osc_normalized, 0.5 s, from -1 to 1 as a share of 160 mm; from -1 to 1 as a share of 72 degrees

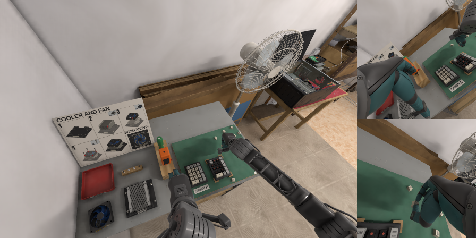R 519 -348 52, 0 -2 -100, 96 -28 1, 3, tips 18 33 107, 19 58 108, 7 44 63, -10 42 56. L 314 -52 248, 0 0 -100, -100 0 0, 96, tips 15 12 123, 21 -106 124, 4 -106 125, -13 -107 122. Base. Camera 231 -17 799, 57 -14 -81, -23 -97 0

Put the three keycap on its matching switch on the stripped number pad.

[-0.252, 0.113, -0.007, 0.000, 0.008, 0.487, 1.00, 0.000, 0.000, 0.000, 0.000, 0.000, 0.000, 0.000, 0.000, 0.000, 0.000, 0.000, 0.000, 0.000, 0.000, 0.000, 0.000, 0.000, 0.000, -1.00, 0.000, 0.000, 0.000, 0.000, 0.000, 0.000, 0.000, 0.000, 0.000, 0.000, 0.000, 0.000, 0.000, 0.000, 0.000]
